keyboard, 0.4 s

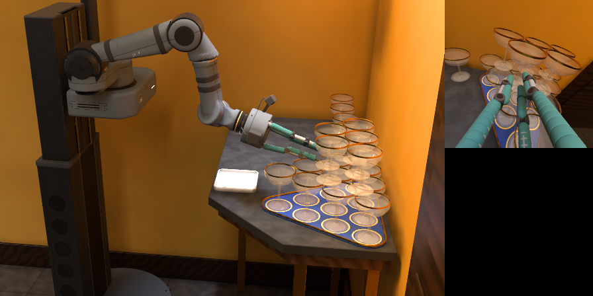R 254 641 1439, 93 28 -25, 11 -83 -55, 25. Base. Camera 801, 0 40 91, 100 -1 0

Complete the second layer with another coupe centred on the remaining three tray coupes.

> a22 r1 w63 q3
